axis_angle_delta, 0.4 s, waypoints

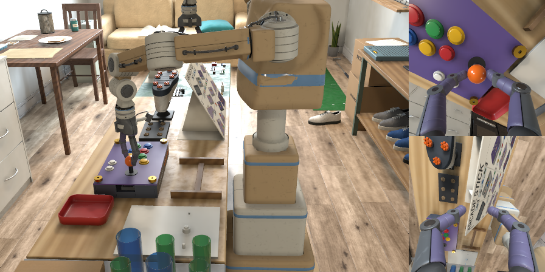R 302 -316 331, 0 0 -100, -99 -14 0, 38, tips 0 -27 146, 0 27 147. L 464 175 108, 0 0 -100, -60 80 0, 30, tips 0 24 146, 0 -23 147. Base. Camera 157 1364 749, 5 -90 -43, -100 -5 -2

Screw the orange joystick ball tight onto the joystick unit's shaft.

right position: 0.0 0.0 0.0; rotation: -0.99 -0.05 -0.09 0.1; thumb: 0.0 0.0 0.0; index: 0.0 0.0 0.0
left position: -0.1 0.0 0.0; rotation: 0.00 0.00 -1.00 50.3; gripper: 1.5; thumb: 0.0 -0.5 -0.1; index: 0.0 0.9 -0.2
base: 0.0 0.0 0.0
